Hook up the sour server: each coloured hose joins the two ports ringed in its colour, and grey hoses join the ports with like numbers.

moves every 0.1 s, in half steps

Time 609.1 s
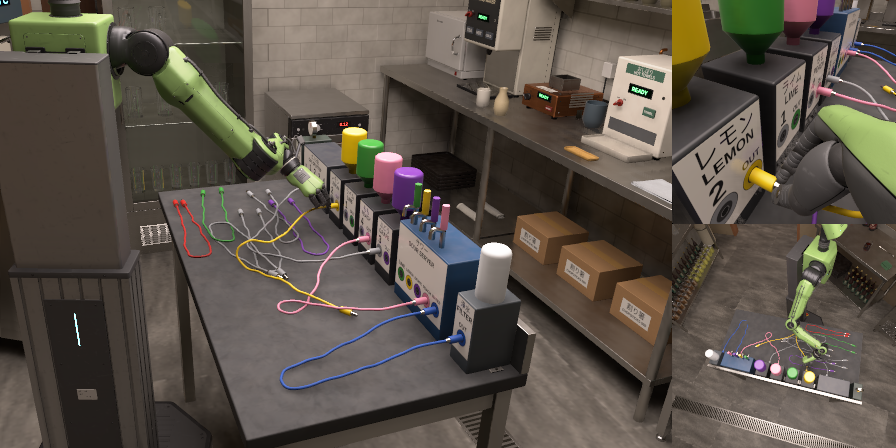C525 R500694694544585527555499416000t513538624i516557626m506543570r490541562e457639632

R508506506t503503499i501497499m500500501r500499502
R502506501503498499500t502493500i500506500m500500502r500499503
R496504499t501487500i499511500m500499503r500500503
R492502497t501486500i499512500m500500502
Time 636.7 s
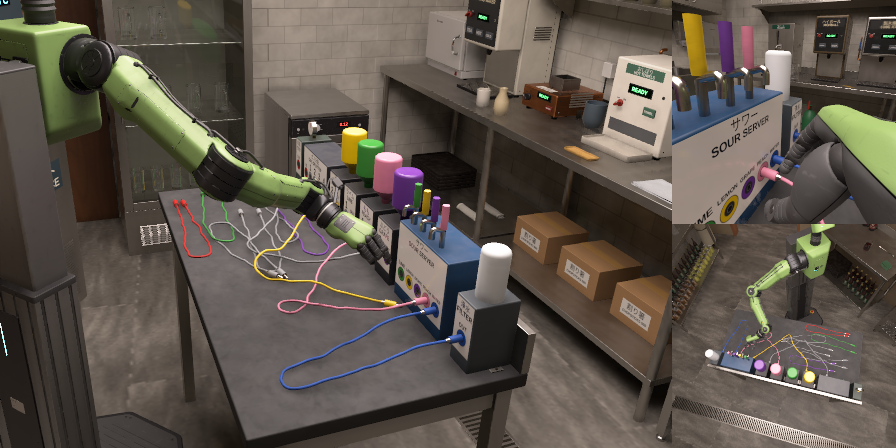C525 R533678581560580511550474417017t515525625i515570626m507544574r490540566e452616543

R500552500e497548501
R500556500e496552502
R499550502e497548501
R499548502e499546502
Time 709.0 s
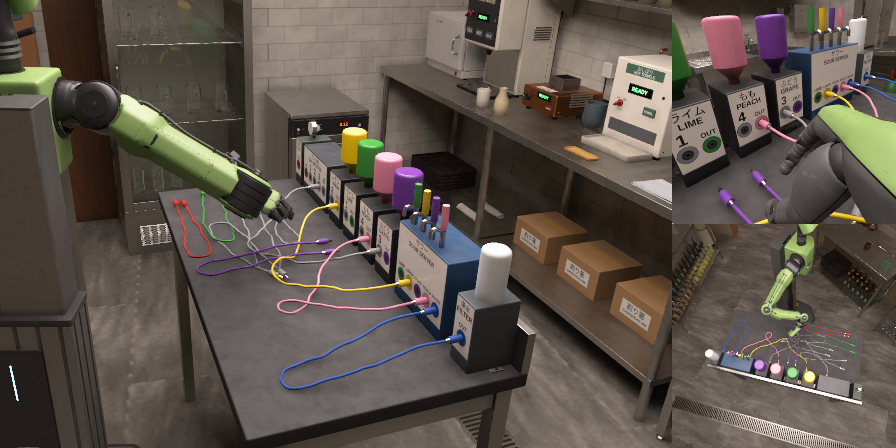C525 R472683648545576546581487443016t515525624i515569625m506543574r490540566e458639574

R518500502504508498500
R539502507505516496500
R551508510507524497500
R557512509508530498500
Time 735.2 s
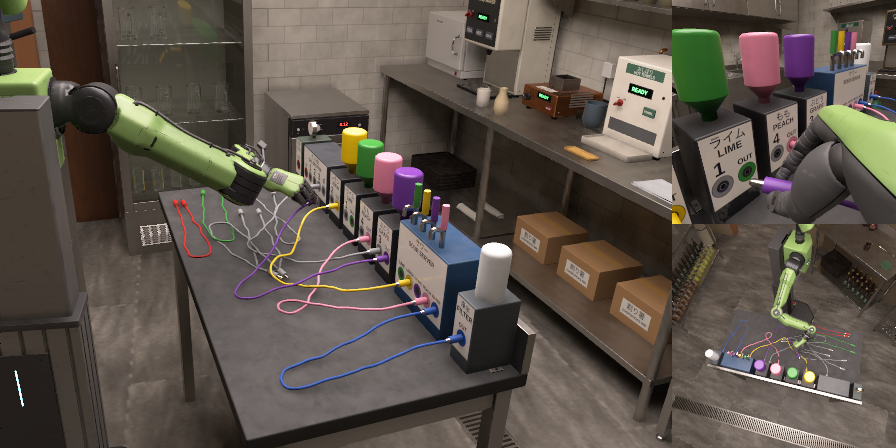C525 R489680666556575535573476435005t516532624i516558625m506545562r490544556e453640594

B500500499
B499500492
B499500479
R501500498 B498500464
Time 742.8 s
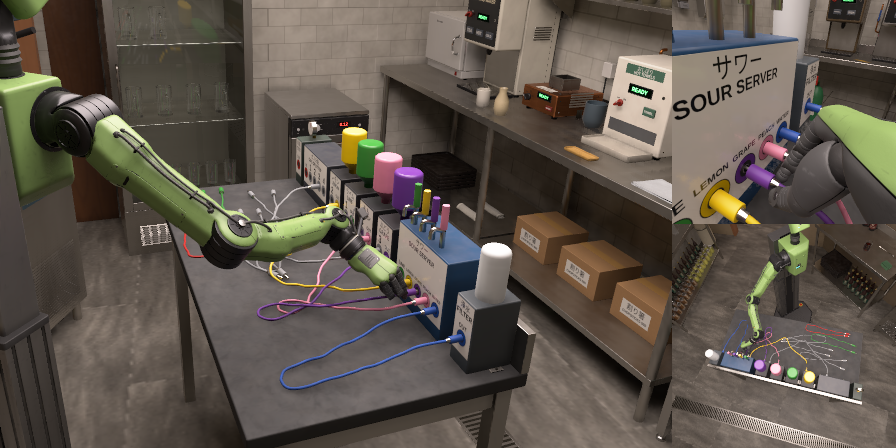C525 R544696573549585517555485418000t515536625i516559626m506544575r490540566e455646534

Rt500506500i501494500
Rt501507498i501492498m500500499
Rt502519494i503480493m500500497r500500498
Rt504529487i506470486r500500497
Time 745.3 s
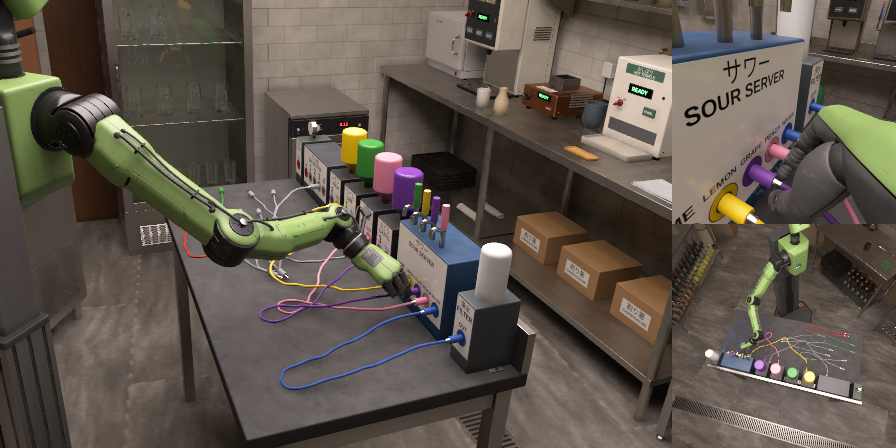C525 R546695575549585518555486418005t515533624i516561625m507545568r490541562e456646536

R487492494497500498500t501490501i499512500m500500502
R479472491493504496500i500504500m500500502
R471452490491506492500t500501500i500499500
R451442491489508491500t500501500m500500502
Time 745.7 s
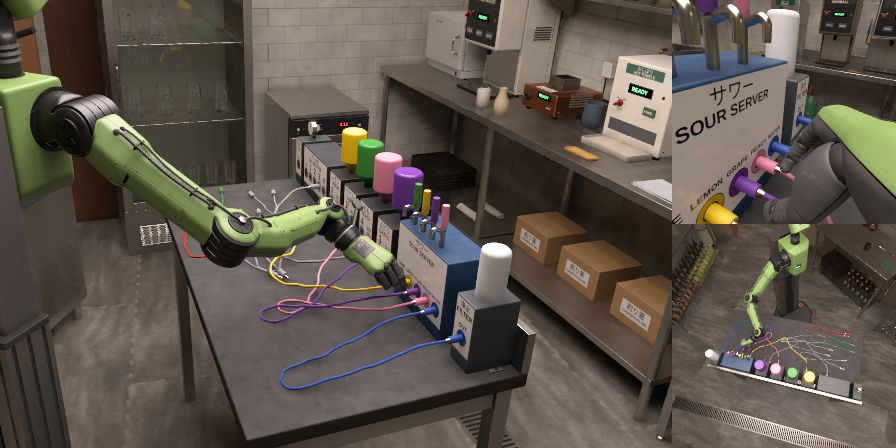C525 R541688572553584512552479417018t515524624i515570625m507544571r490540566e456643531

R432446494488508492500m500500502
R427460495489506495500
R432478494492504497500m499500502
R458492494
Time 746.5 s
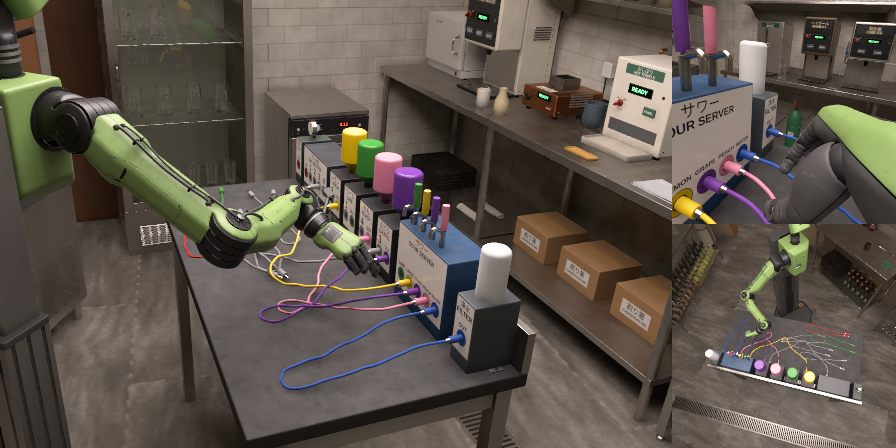C525 R526680571557582504547471417018t515524625i515570625m506544574r490540566e456640523

Ri500500501
Rt500496501i500505502
Rt499486502i499516502
Rt500473500i500527499
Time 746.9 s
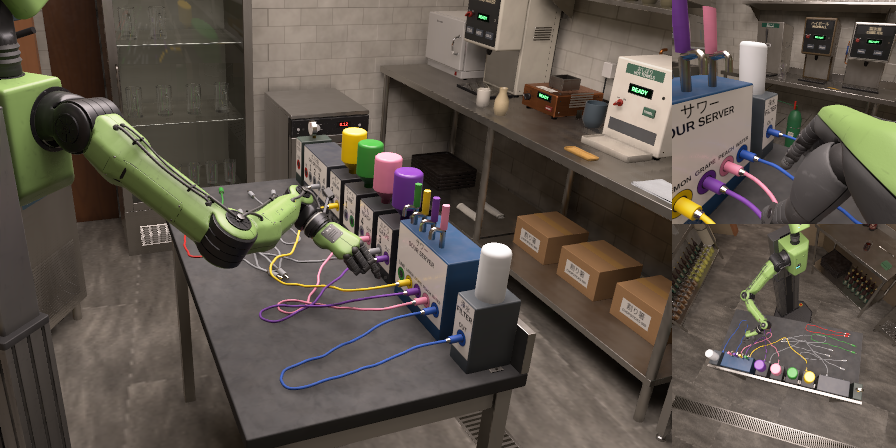C525 R526680571557582504547471417033t515515626i515582627m506544575r490540566e456640523

Rt500470498i500528497
Rt501478497i501519497
hold
Rt500496499
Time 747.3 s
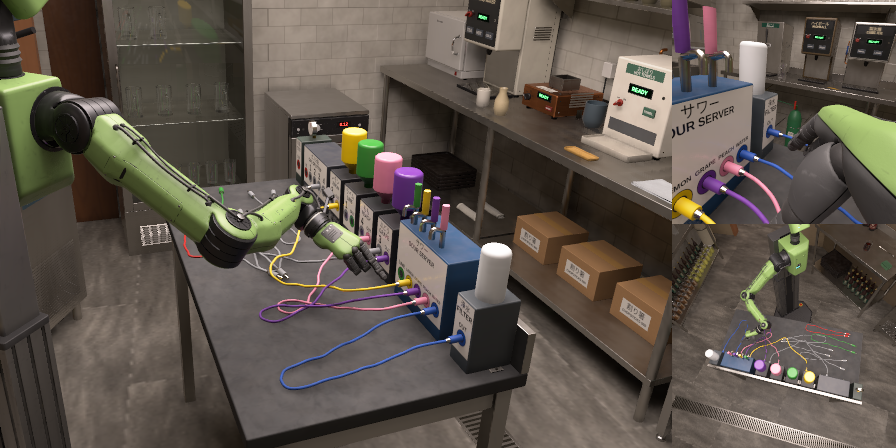C525 R526680571557582504547471417071t515488623i515604624m506544575r490540566e456640523

hold
Rt500503501i500496501
Rt500512501i500488501
Rt500512501i500488500
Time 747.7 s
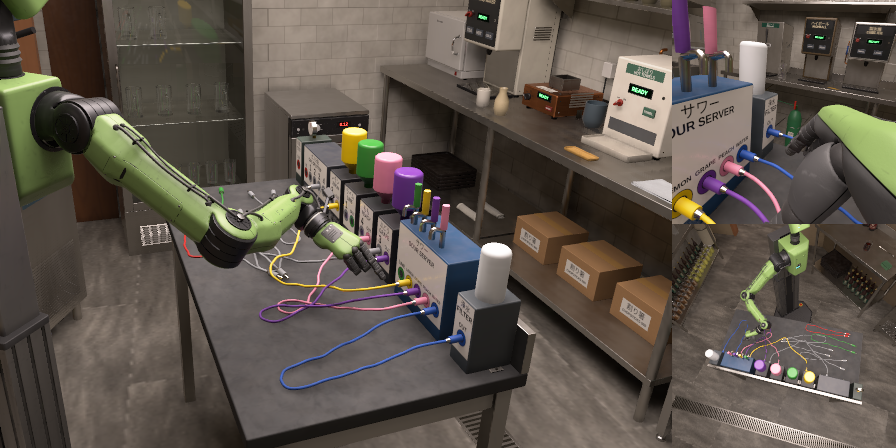C525 R526680571557582504547471417058t515496625i516594626m506544575r490540566e456640523

Rt500511500
Rt500509496i499491488
Rt500511489i500488482
Rt501512483i501490485
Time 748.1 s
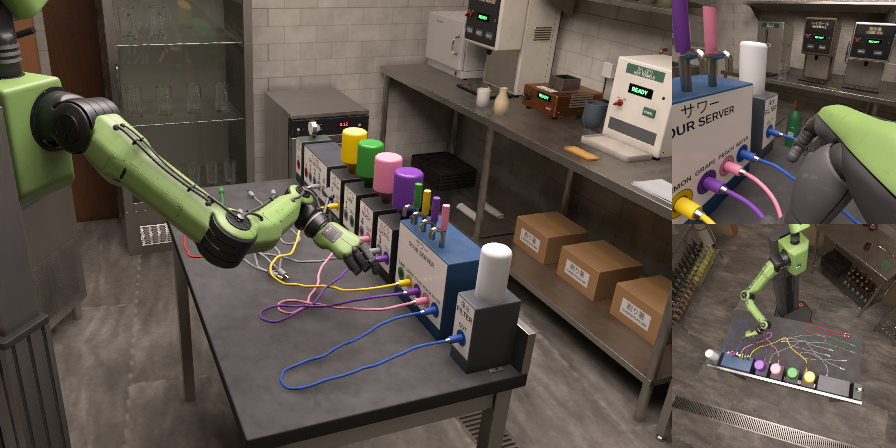C525 R526680571557582504547471417036t516511617i515579611m506544575r490540566e456640523

Rt501509486i502491493
Rt501511492i502490498
Rt500510498i501488500
Rt501511499i500495500
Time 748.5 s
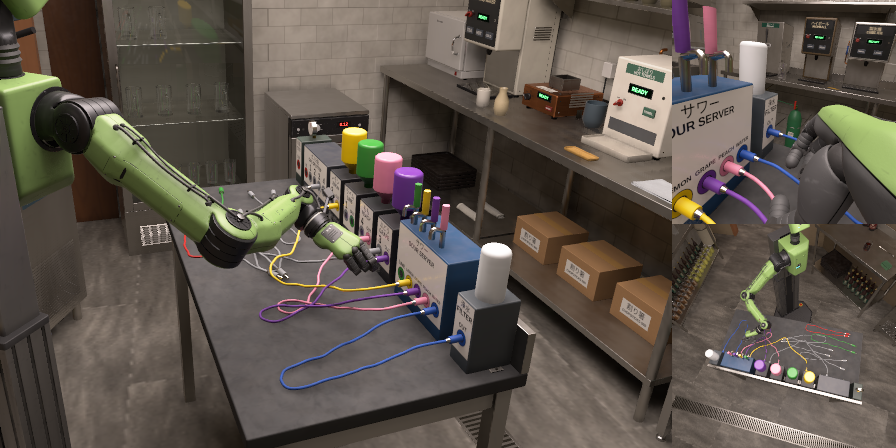C525 R526680571557582504547471417017t517524607i517566608m506544575r490540566e456640523

Ri500495500
Rt501505500
Rt499497500i500498499
Rt499501498i501493497m500500498r500500498
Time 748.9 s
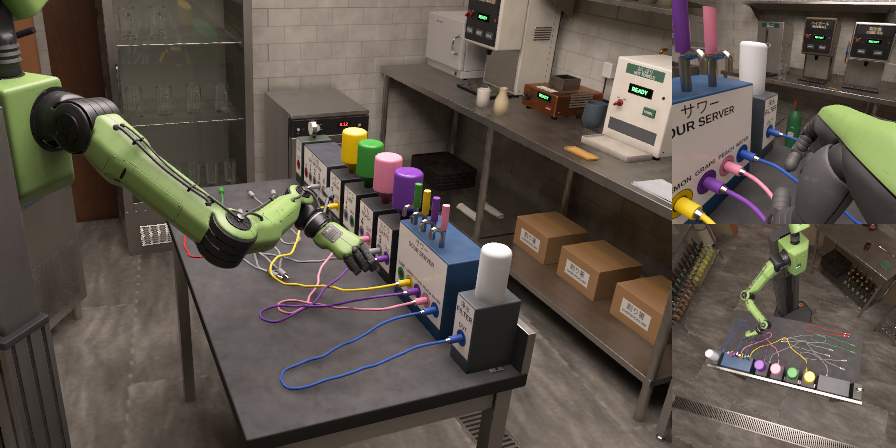C525 R526680571557582504547471417010t517529606i518564608m506544574r490540566e456640523

Rt500502500i500499500m500499500r500500501
Rt501502500r500500501
Rt501506498i501495498m500500499r500500499
Rt500501500i500501500m500501500r500500499
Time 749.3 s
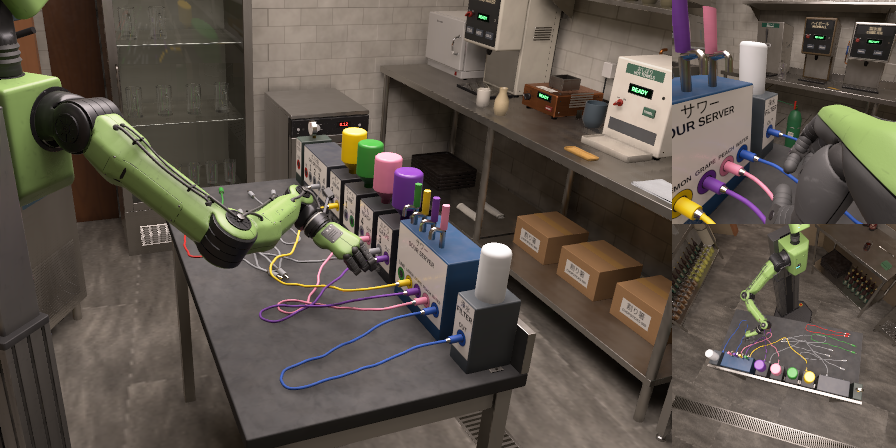C525 R526680571557582504547471417004t518533605i519559606m506543573r490540565e456640523

Rr500500501
Ri499504502r500500501
hold
hold
R499496502
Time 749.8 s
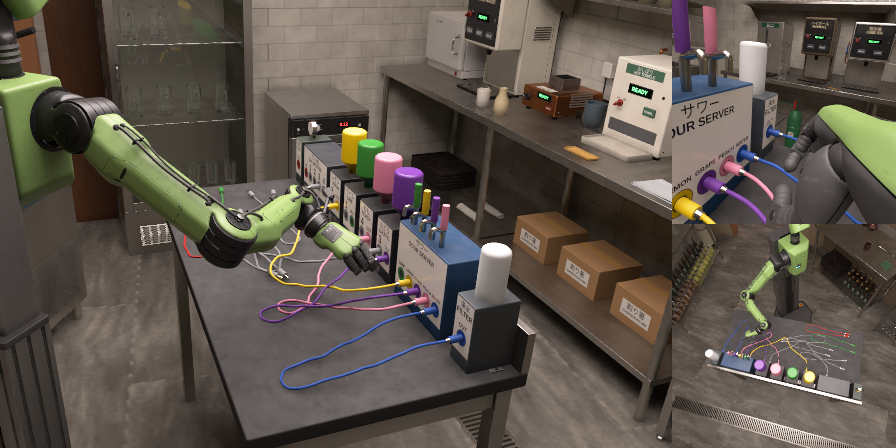C525 R526680571557582504547471417007t517531606i518563608m506544574r490540566e456640523

R499482502e500482500
R500464500e500466500
R498454499e500456500
R498452499e500456500
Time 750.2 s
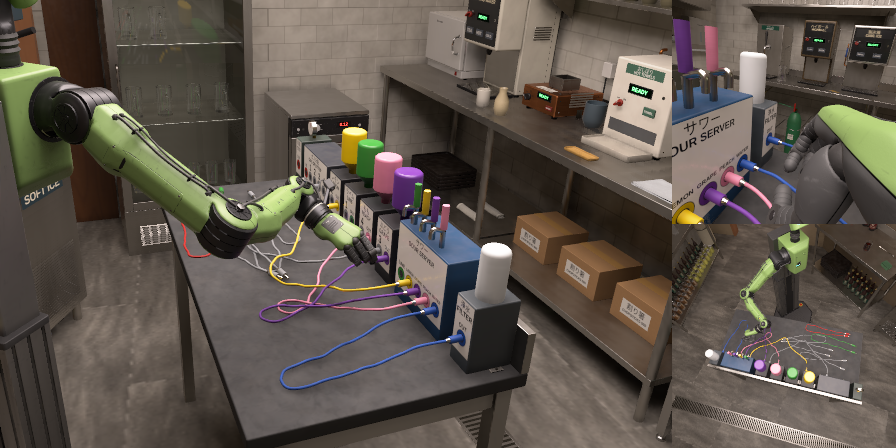C525 R526674571557582504547471417007t517531606i518563608m506544574r490540566e456633523

R498458499e500458500
R501472498e498468499
hold
hold
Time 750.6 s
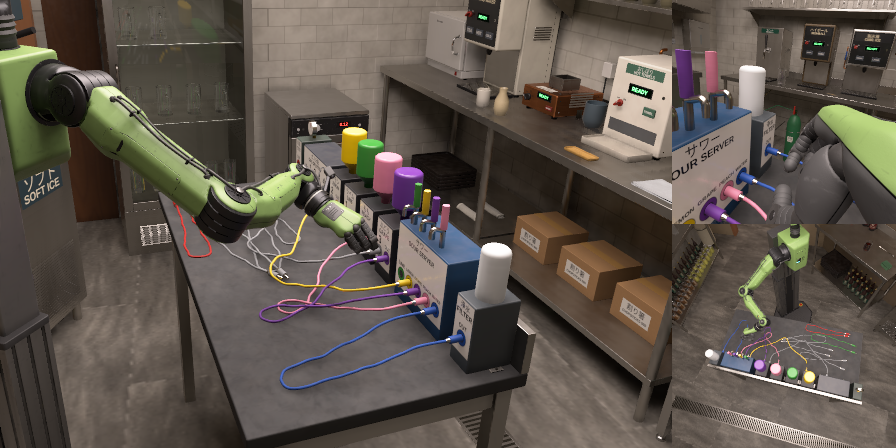C525 R526667571557582504547471417007t517531606i518563608m506544574r490540566e456627523

hold
R499498502
hold
B500500501
B500500507
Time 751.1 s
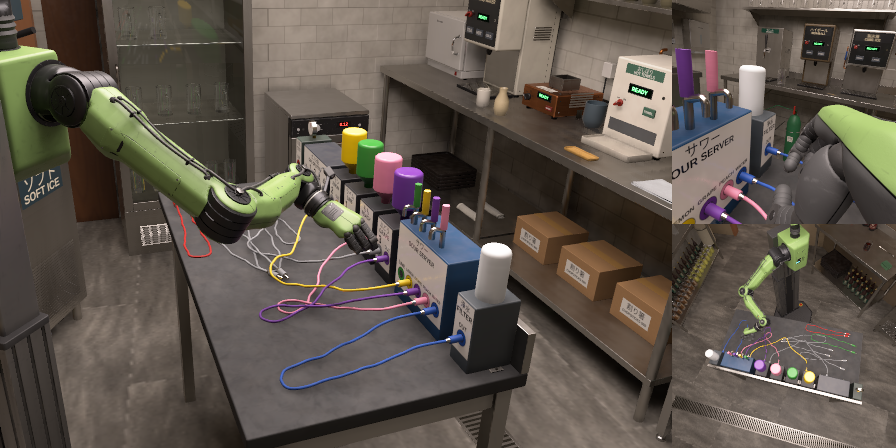C525 R526668571557582504547471417007t517531606i518563608m506544574r490540566e456627523

B500500517
B500500528
B500500538
R498498503 B500500548
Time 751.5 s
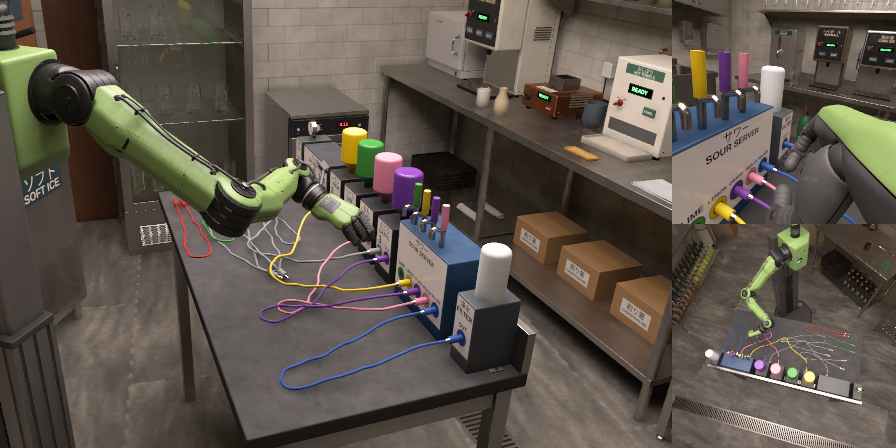C525 R524668585556582508554471421007t517531606i518563608m506544574r490540566e458627532

B500500556
R499500502 B500500563
R499500502 B500500568
B500500573
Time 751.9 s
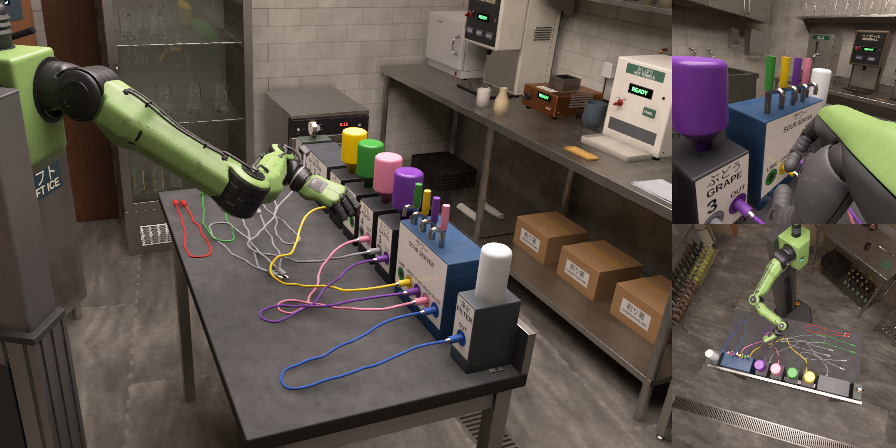C525 R514668618554582519567471432007t517531606i518563608m506544574r490540566e459627554

R498498503500500500500 B500500577
B500500579
B500500579
B500500578
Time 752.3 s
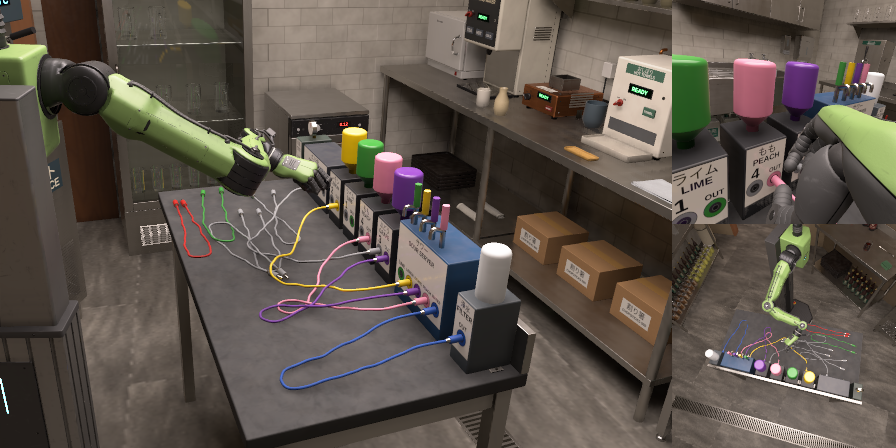C525 R496667653548582530580472447007t517531606i518563608m506544574r490540566e455627582

B500500575
B501500571
B501500565
R500500500 B500500559
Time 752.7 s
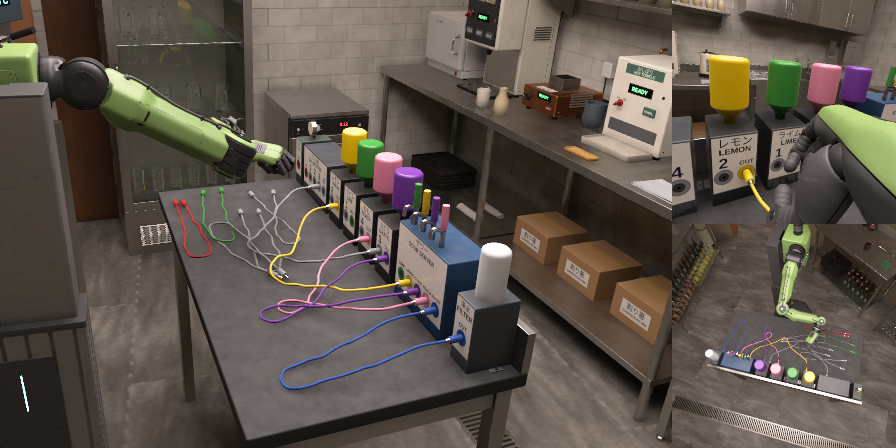C525 R466667688540582540591472469007t517531606i518563608m506544574r490540566e445627606

B500500551
R502500497 B500500542
B500500533
B500500522
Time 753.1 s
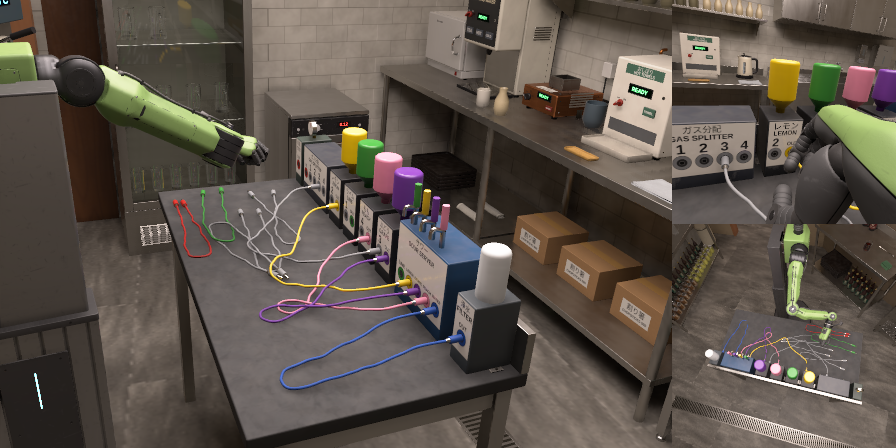C525 R447667703534582545594471481007t517531606i518563608m506544574r490540566e437627619

B500500511
R501500498
hold
hold
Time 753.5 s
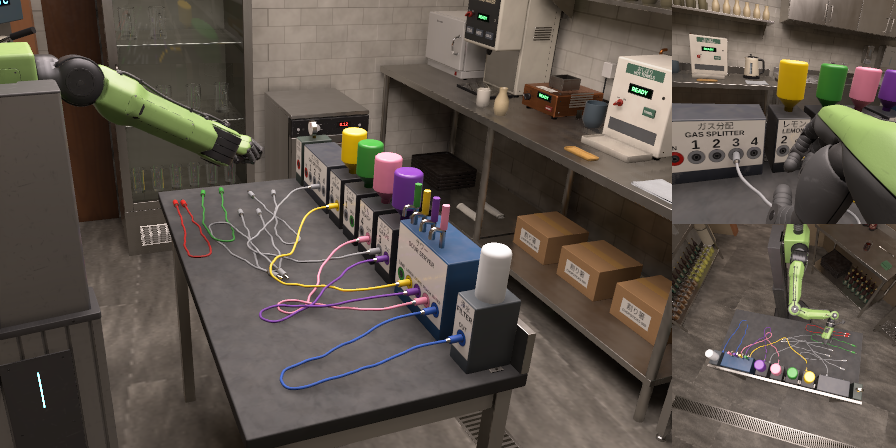C525 R444668705533582546594471483007t517531606i518563608m506544574r490540566e436627621

hold
hold
R484510492506504506500
R469520482511510512500
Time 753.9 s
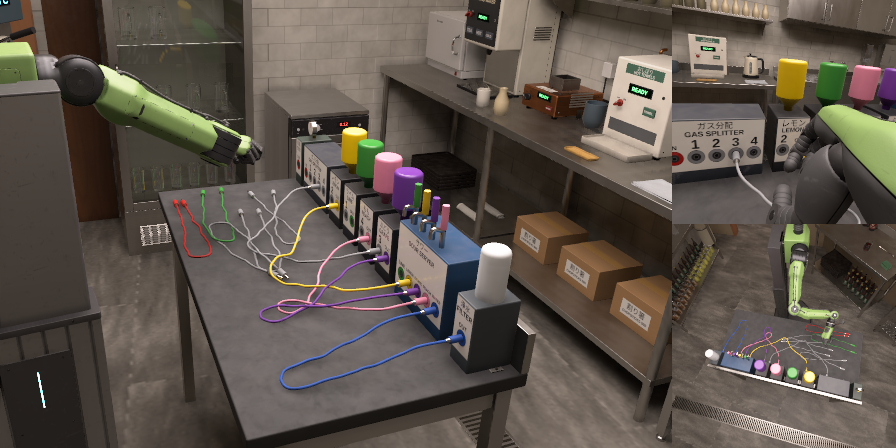C525 R443668704532582547595473481007t517531606i518563608m506544574r490540566e436628621

R457528474514514519500
R448532473516516520500
R445536471516518523500
R443536470518520524500
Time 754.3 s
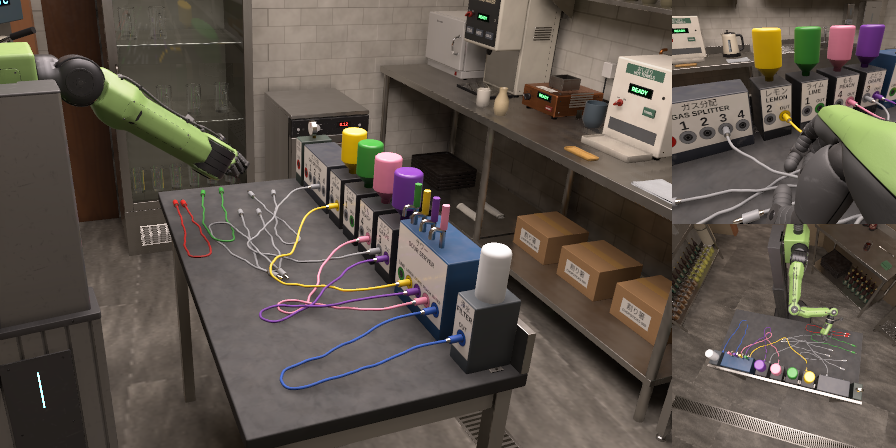C525 R432675699526580553594490468007t517531606i518563608m506544574r490540566e431635618

R443534470518520524500
R446536469515520524500
R456546473507524522500
R466554480500526519500
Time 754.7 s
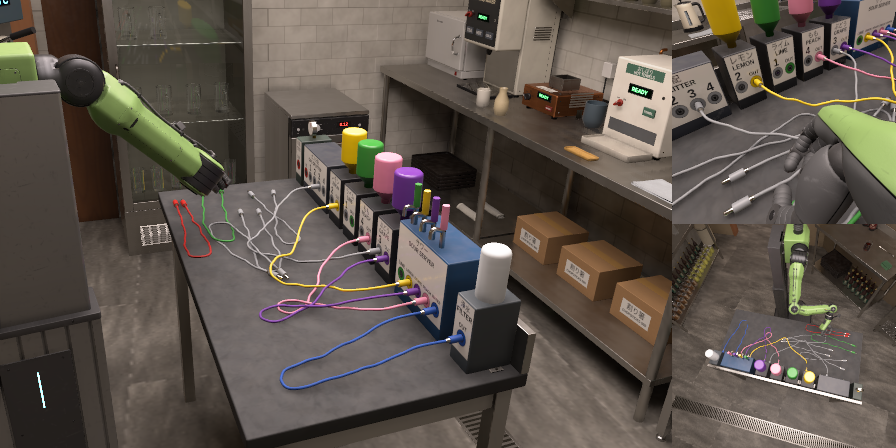C525 R421684692522578558587510453007t517531606i518563608m506544574r490540566e424644614

R474556488493526514500
R483550493486522510500
R486542496486516507500
R488532497487512506500
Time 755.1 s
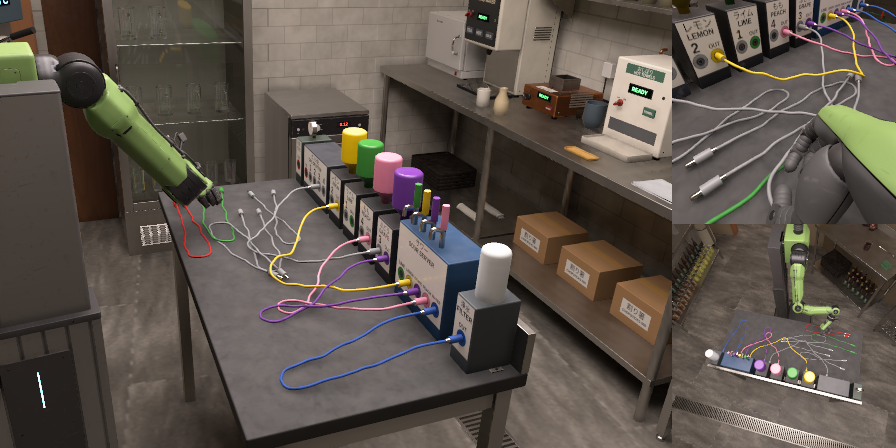C525 R417695690524584548577513438007t517531606i518563608m506544574r490540566e414651617

R492516497
hold
hold
R500500500
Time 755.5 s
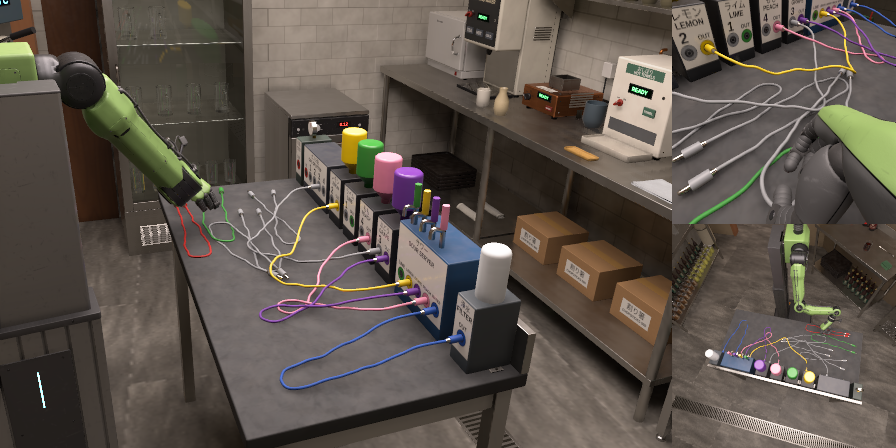C525 R416697690524586544575512435007t517531606i518563608m506544574r490540566e412652618

R502502501
R506512509494506501500
R513522516490512501500
R516532520486516503500
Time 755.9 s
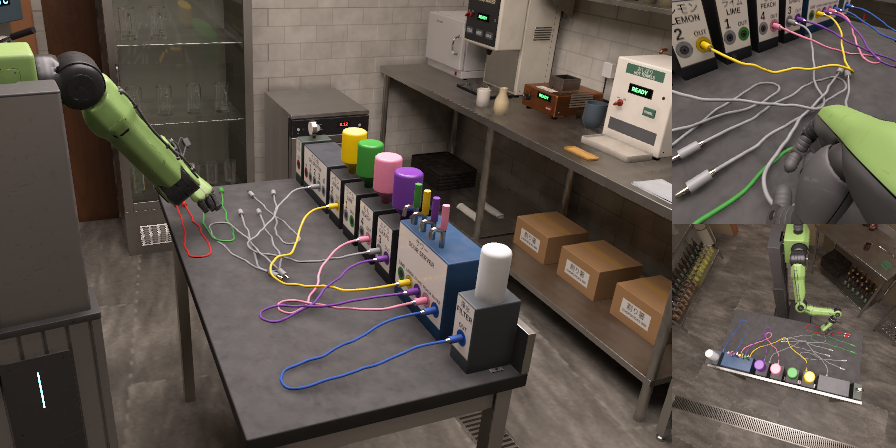C525 R417700691526588540572510432007t517531606i518563608m506544574r490540566e409652621

R516536520485518504500
R512534515485516504500
R509532508488514504500
R505530503489512505500
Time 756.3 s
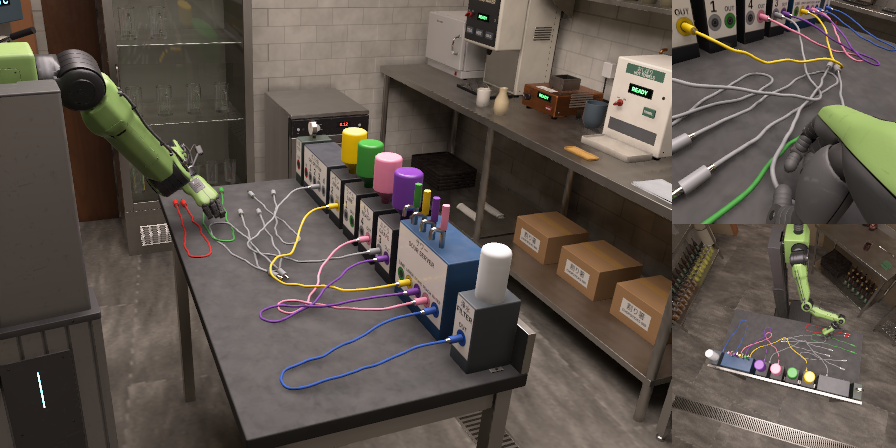C525 R420708694527593527563504422007t517531606i518563608m506544574r490540566e402650630

R502526501489510505500
R499524502492508504500
R498522499495506504500
R497518498495504504500
